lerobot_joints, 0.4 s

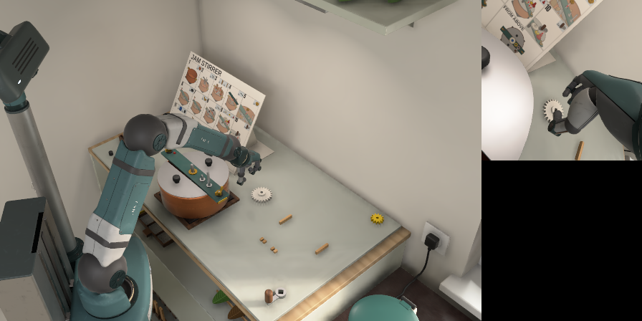R joints -44 30 104 9 0, 481 422 98, 0 0 -100, 73 69 0, 23, tips 16 21 106, 17 73 108, 6 44 74. Torso joints 624. Base. Camera 299 -886 1270, 9 76 -64, 99 -15 -4
{"j1.pos": -43.6, "j2.pos": 29.7, "j3.pos": 104.0, "j4.pos": 9.5, "j5.pos": 0.2, "grip.pos": 23, "thumb_x.pos": 16.4, "thumb_y.pos": 20.9, "thumb_z.pos": 106.5, "index_x.pos": 16.9, "index_y.pos": 73.0, "index_z.pos": 107.8, "middle_x.pos": 5.9, "middle_y.pos": 43.8, "middle_z.pos": 74.1, "t1.pos": 624.5, "forward.pos": 0.0, "left.pos": 0.0, "turn_left.pos": 0.0}

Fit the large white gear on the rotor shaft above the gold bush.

{"j1.pos": -38.8, "j2.pos": 36.9, "j3.pos": 100.4, "j4.pos": 5.7, "j5.pos": -0.1, "grip.pos": 24, "thumb_x.pos": 16.4, "thumb_y.pos": 21.0, "thumb_z.pos": 106.9, "index_x.pos": 16.9, "index_y.pos": 73.1, "index_z.pos": 107.8, "middle_x.pos": 6.0, "middle_y.pos": 43.8, "middle_z.pos": 74.2, "t1.pos": 624.6, "forward.pos": 0.0, "left.pos": 0.0, "turn_left.pos": 0.0}
